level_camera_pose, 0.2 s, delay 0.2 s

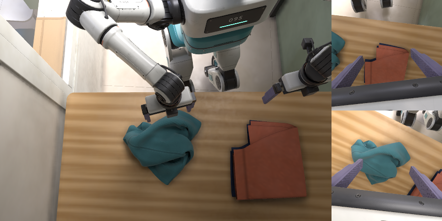R 10 949 239, 0 100 0, 97 0 25, 128. L 394 911 292, 0 100 0, 97 0 25, 128. Base. Camera 1193, 0 97 25, 100 0 0
R503737310500600500597500525128 L599728323500600500597500525128 B500500500

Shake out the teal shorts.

B500500412
